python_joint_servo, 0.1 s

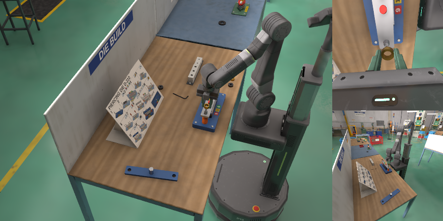R joints -40 8 114 0 58 -50, 321 136 173, 0 0 -100, -100 0 0, 28. Torso joints 475. Base. Camera 82 1444 1493, 24 -65 -72, -95 -32 -2
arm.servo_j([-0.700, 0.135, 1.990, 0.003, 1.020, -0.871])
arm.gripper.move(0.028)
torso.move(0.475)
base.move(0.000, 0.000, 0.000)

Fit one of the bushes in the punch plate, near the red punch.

arm.servo_j([-0.682, 0.149, 2.005, -0.003, 0.992, -0.886])
arm.gripper.move(0.019)
